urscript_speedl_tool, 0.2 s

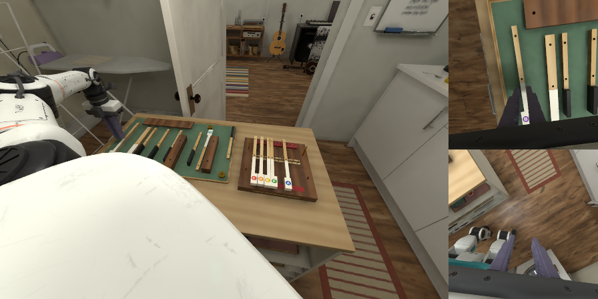R 372 275 -138, 0 100 1, 66 1 -75, 40. L -478 478 585, 0 100 0, 99 0 -12, 16. Base. Head 48 44. Camera 1350, 0 70 72, 100 0 0

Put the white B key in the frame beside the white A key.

speedl(in_tool([0.000, 0.000, 0.000, 0.00, 0.00, 0.00]), a=5) # right
rq_move(176) # right
speedl(in_tool([0.000, -0.001, 0.062, 0.00, 0.00, 0.00]), a=5) # left
rq_move(224) # left
set_base([0.000, 0.000, 0.00])
set_head([0.00, 0.00])
